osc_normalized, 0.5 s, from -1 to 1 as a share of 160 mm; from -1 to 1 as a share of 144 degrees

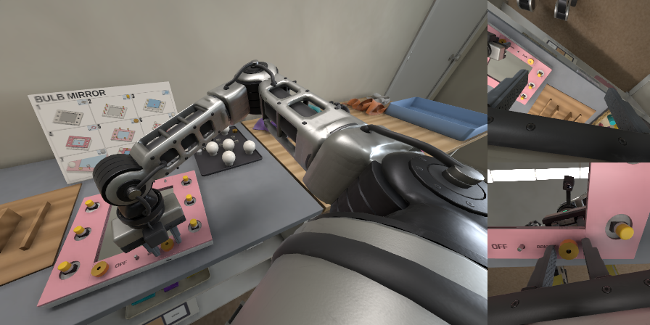R 343 -69 46, 0 0 -100, -20 -98 0, 37. L 293 200 396, 0 0 -100, 0 100 0, 110. Base. Head -48 39. Camera 98 -63 426, 52 -57 -63, -74 -68 0

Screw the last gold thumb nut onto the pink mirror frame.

[0.000, -0.001, 0.249, 0.000, 0.000, 0.000, 0.32, 0.000, 0.000, 0.000, 0.000, 0.000, 0.000, -1.00, 0.000, 0.000, 0.000, 0.000, 0.000]
